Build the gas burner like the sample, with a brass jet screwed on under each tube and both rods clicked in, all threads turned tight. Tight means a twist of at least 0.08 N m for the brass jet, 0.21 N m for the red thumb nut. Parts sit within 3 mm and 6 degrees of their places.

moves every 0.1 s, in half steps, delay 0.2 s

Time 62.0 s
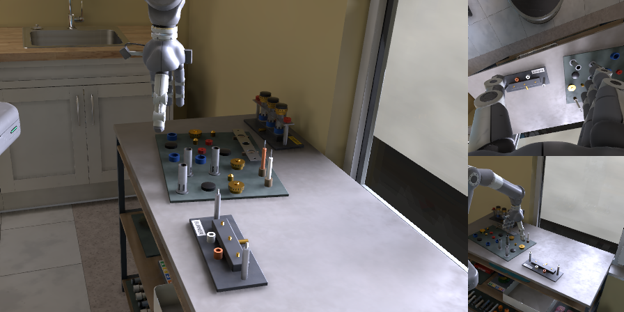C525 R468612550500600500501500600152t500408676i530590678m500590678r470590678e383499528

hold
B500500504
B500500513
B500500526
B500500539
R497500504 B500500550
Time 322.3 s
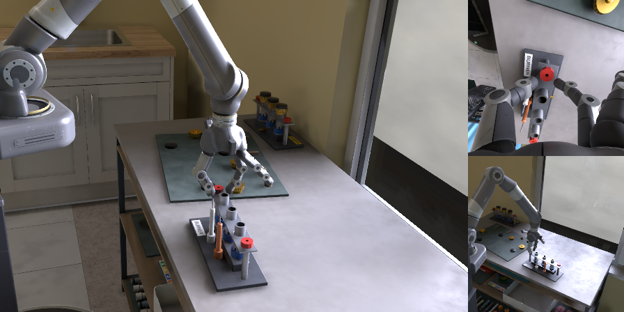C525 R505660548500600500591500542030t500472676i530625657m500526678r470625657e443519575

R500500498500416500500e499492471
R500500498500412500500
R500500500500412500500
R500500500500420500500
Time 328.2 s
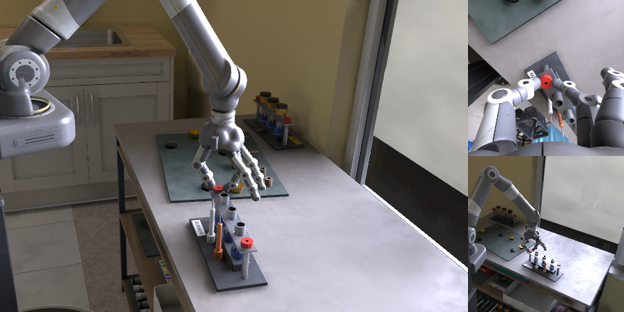C525 R505660550500600500595500468019t500478675i530605670m500521677r470605671e442523586

R499502496500526500500i500493504
R497502495500538500500i500493503r500496502
R498504498498534498500
R498508502498524500500t500515494i500498501m500477490
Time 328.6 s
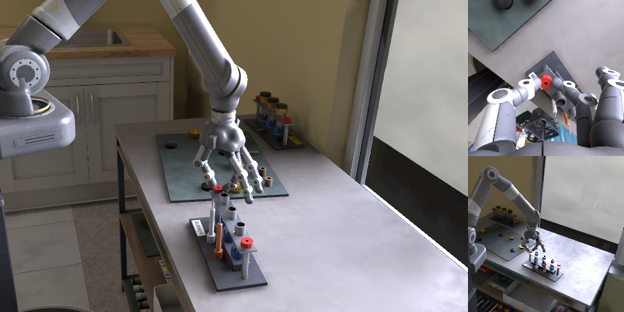C525 R505660550500600500588501453017t500479675i530598674m500519677r470597675e442524588

R495510503500516502500i500501500m500478490r500500499
R495510503502516500500t500511496i500502499m500477489r500501499
R495512503500516500500t500512495m500476488
R495512503500516502500t500513494m500475487r500501500
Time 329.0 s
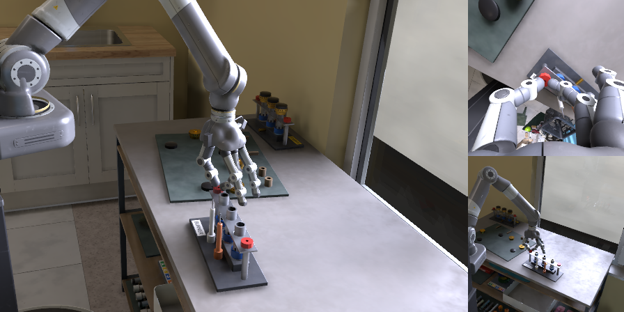C525 R505659549500600500579500438005t500485672i530596676m500513675r470595676e442525590

R497512504500512502500t500514494i500499501m500474487
Rr500499501
hold
hold
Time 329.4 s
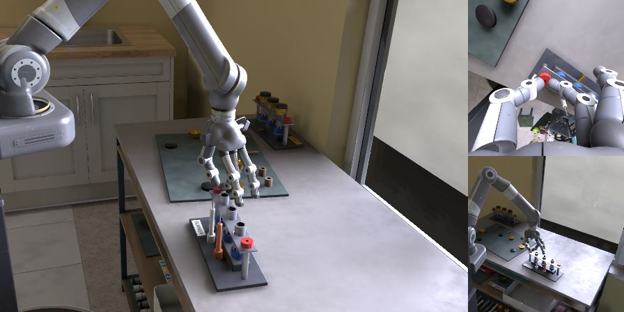C525 R505659549500600500573500432006t500485673i530596675m500514675r470597675e442526591

Rt500513495i500501500m500476488r500500499
R495510503t500504498i500511494m500487494r500510494
Rt500493502i500519489m500504501r500521487
Rt500487503i500526482m500512503r500521487
Rt500485504i500518487m500514503r500516489
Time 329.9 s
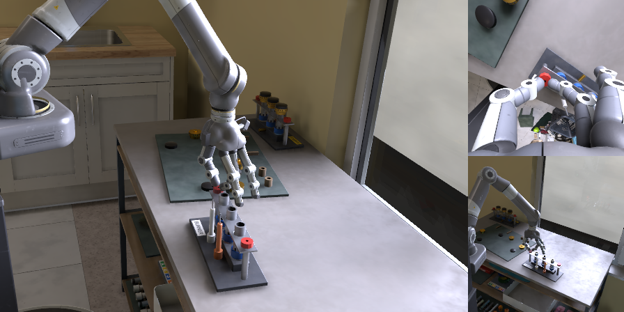C525 R505659549500600500573500432006t500484672i530604672m500514675r470604671e442526591

R497510504t500483505i500512490m500515504r500510492
Rt500483505m500506501r500507495
Rt500490502r500505496
R498494500t500490500m500508500r500503498
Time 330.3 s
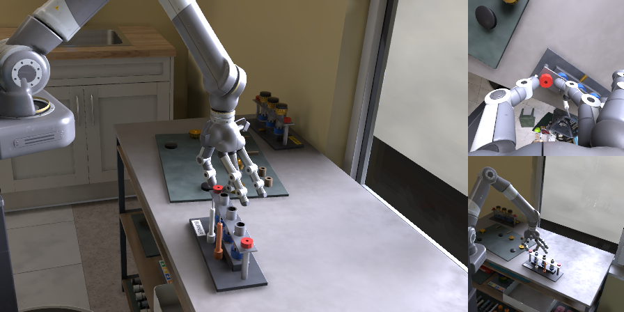C525 R504660550500600500573500431035t500470676i530623658m500528679r470622659e443526592

R500486500t500486499m500516500
R503472507m500516500
R506462515t500491499
R513480547500502498500e481500529
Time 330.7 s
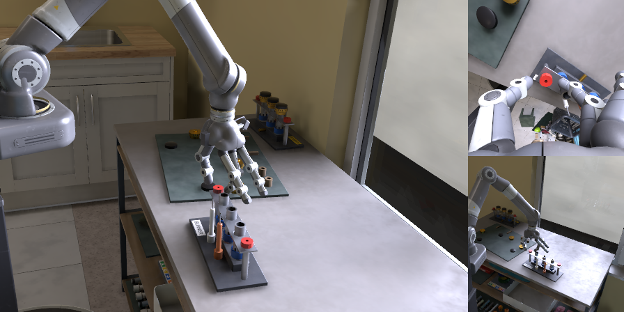C525 R505657550500600500573500431060t500457676i530624657m500540679r470625657e441525592

R522510577
R528530598498502500500
R530536600
R528536598
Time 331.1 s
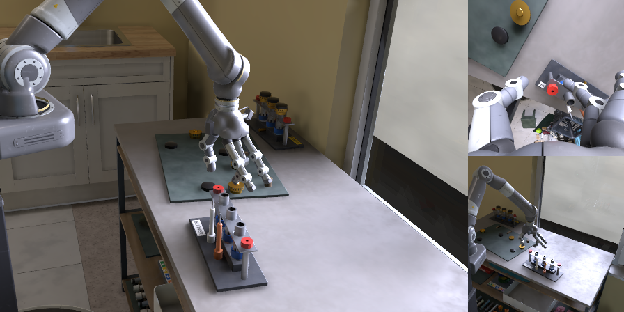C525 R509657565501600499572499430069t500453676i530624657m500545678r470625657e438528600

R529536596498502498500
R529538594
R526540589500502498500
R519544560
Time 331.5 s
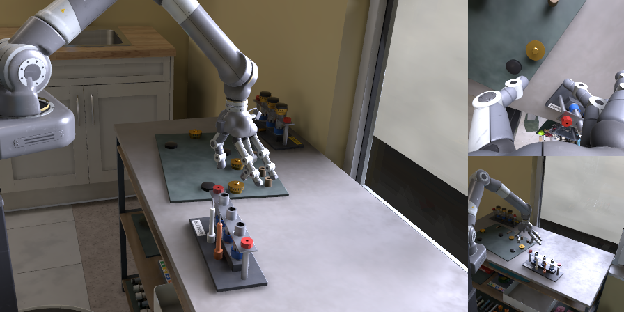C525 R515665586501600498571498429069t500453676i530624657m500545678r470625657e438537611

R508544526500500498500
R501530504
hold
hold
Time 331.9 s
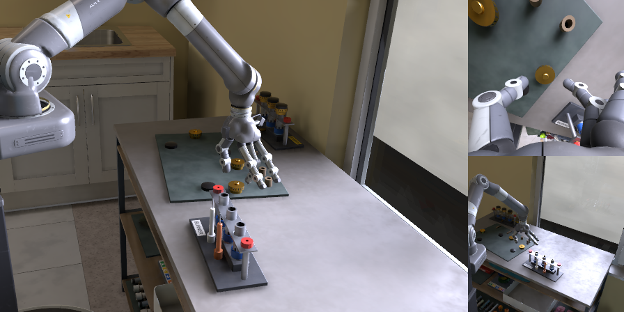C525 R518674594502600497570497429069t500453676i530624657m500545678r470625657e440545615

hold
R500516498t500503500m500497500
R500530498t500505500m500495500
R500532498m500495500e509522508
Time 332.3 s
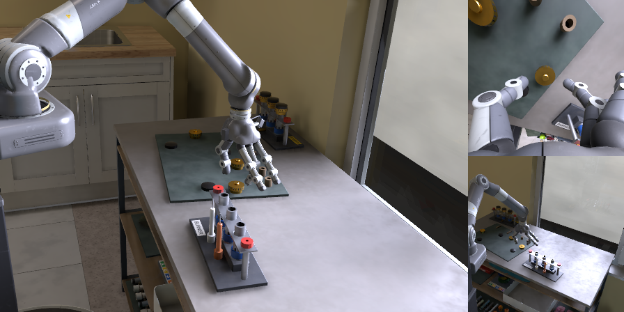C525 R518675594502600498570497429068t500453676i530624657m500544678r470625657e441545615

R500526498t500505500m500494500
R498520500t500505500m500494500
R500514500t500505500m500494500
R500508500t500505500m500494500
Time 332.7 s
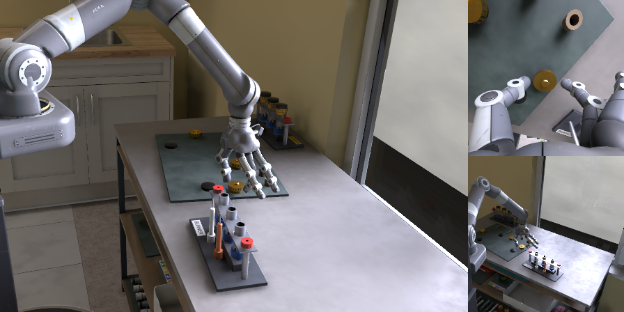C525 R518681594502600498570497429057t500458676i530624657m500538679r470625657e443549616

Rt500505500m500494500
Rt500505500m500494500
Rt500505500m500494500
Rt500502500m500497499
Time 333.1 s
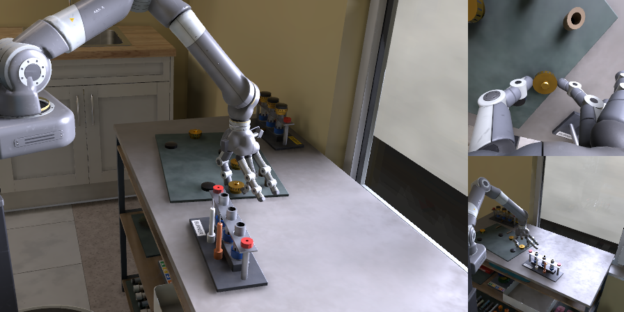C525 R518682594502600498570497429045t500463676i530624657m500531679r470625657e443550616

Rt500505499i500498502m500491497r500498502
R500496500t500509497i500495504m500486495r500494505
R500478500t500510497i500493506m500484495r500491508
R500452498t500511497i500492506r500492507
R499428484i500492506m500484496r500492506
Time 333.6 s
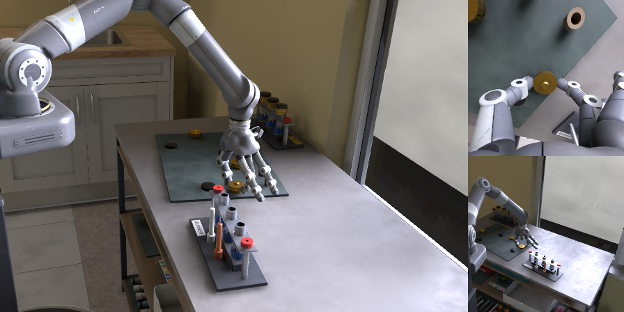C525 R518680594502600498570497429042t500464676i530620660m500530678r470620661e443549616

R500414465500502500500i500492506r500492506
R500422441500504500500i500492505r500494504
R501438419500504500500i500492505r500498501
R501456405500504502500i500492505
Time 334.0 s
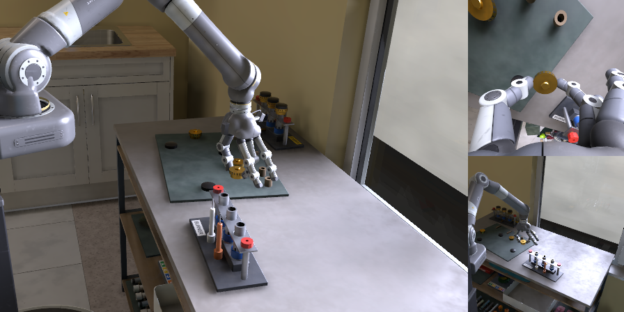C525 R518664587503600498569496428042t500464676i530611667m500530678r470609670e438538611

R502466401500504502500i500493504r500502499e517482460
R500472399500506500500i500493504
R500474399500506500500i500493504
R501474397498504500500
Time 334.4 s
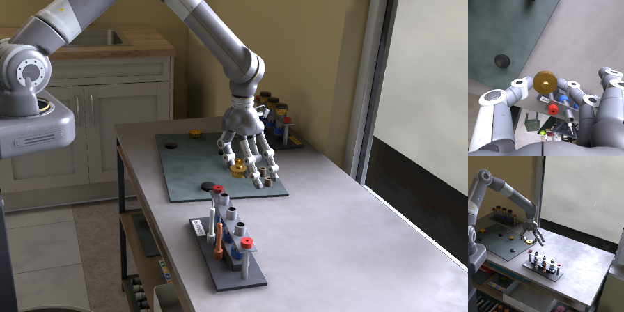C525 R518656565503600498567497426042t500465676i530602672m500530678r470605672e442532602

R501474397498504500500i500494503
R500474399500506502500
R500472399500506502500
R502472399500506500500
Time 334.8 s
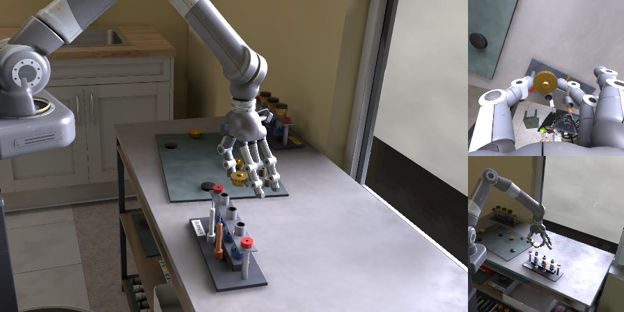C525 R518650542502600498564497423042t500465676i530596676m500530678r470607671e446529590

R500472399
R500474399498504500500
R500478399498506500500e524508451
R501494405500506500500e528516452
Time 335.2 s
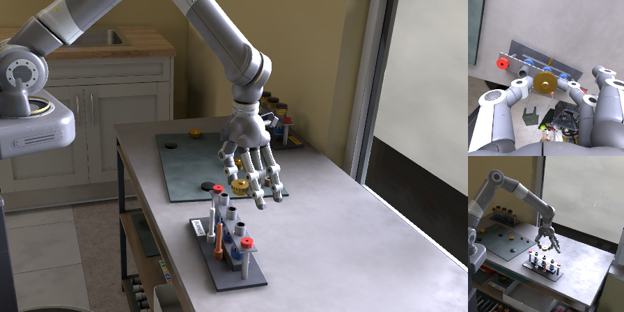C525 R518644520502600497561497421042t500465676i530595676m500530678r470607671e451528578

R500510415500504500500e530520452
R501528447
R501538484498502498500
R500526502
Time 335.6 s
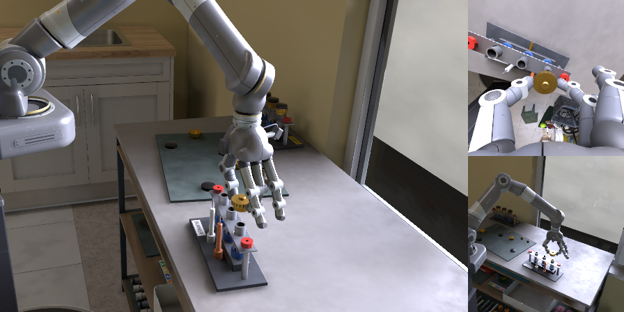C525 R518646502501600498559498419042t500465676i530595676m500530678r470607671e457532568

hold
hold
hold
hold
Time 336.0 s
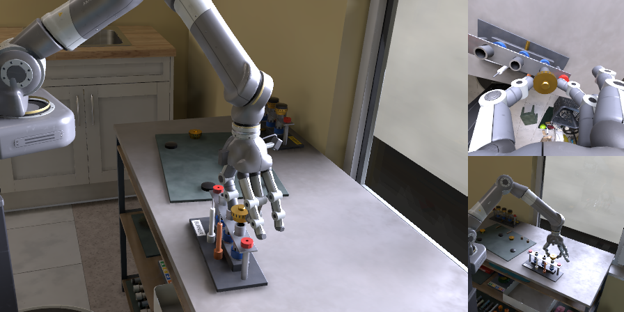C525 R518650502502600497558496419042t500465676i530595676m500530678r470607671e458534568

hold
R500500500
R500502500
R500506500
R500508500
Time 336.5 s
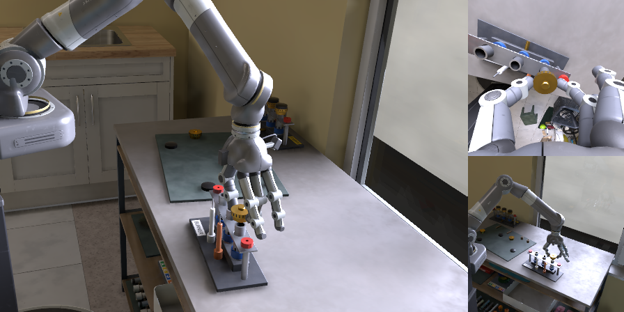C525 R518650502502600497558496419042t500465676i530595676m500530678r470607671e458534568

R500508500
R500508500
R500508500
R500508500
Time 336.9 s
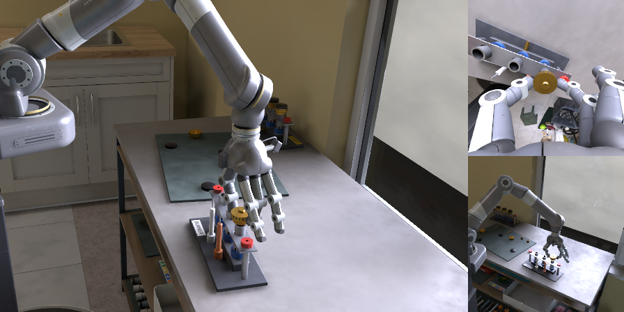C525 R518652502502600497558496419042t500465676i530595676m500530678r470607671e459535568

R498508500
R498508500
R500508500
R500508500
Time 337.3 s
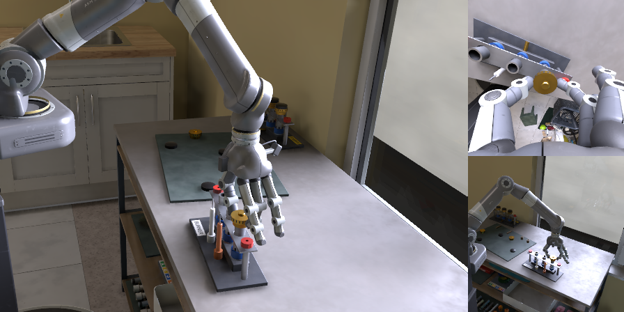C525 R518654502502600497558496419042t500465676i530595676m500530678r470607671e460536568

R500508500
R500508500
R500506500
hold
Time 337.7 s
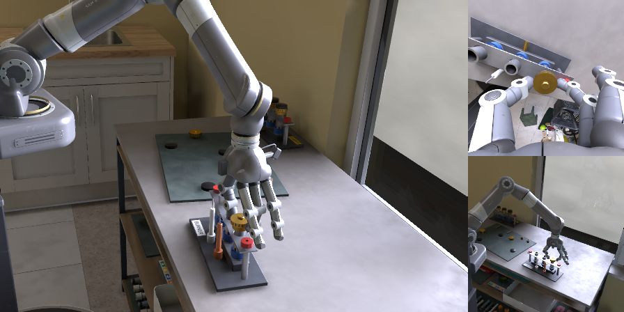C525 R518656502502600497558496419042t500465676i530595676m500530678r470607671e460537568

hold
R500500500
hold
R500500500
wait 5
Rt500507499m500489497
Rt500502499m500497499r500501500
R500502502t500499500m500501500
Rt500498500m500502500
Rt500496500m500503500
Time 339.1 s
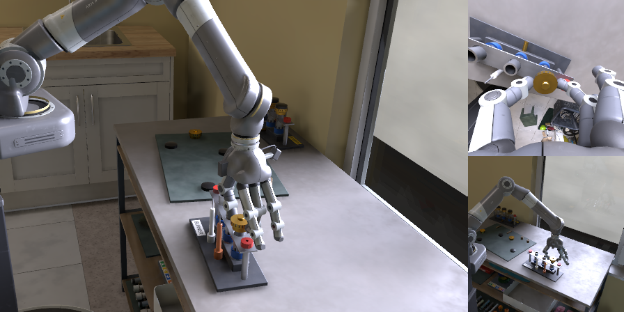C525 R518656502502600497558496419044t500464676i530595676m500531678r470607671e460537568

Rt500495500i500502499m500505500
Rt500488500i500515492m500514499r500509494
Rt500492500i500520489m500511499r500513491
Ri500520488m500508500
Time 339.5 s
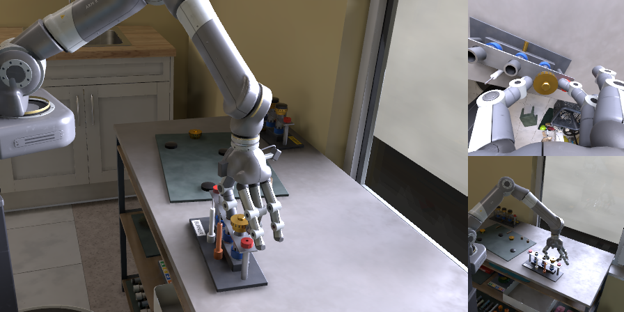C525 R518657502502600497558496419055t500459676i530598674m500537678r470609670e460537568

Ri500516489m500502500r500507494
R500494500i500511491r500505496
R500474500i500507494r500505496
R499458508502498500500r500505496
